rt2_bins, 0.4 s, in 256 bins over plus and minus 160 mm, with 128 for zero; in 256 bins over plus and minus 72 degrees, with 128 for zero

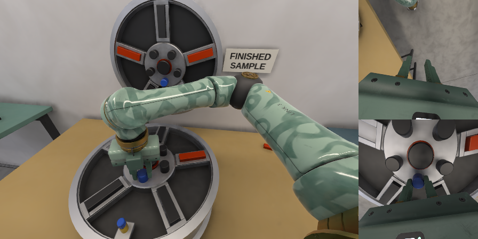R 440 -81 185, 0 0 -100, -37 -93 0, 29. L 384 423 269, -1 0 -100, -28 96 0, 35. Base. Head -32 34. Camera 185 -46 529, 71 -44 -56, -52 -85 0

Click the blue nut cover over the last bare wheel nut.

0 127 128 122 128 128 128 255 128 128 128 128 128 128 174 128 128 128 128 128
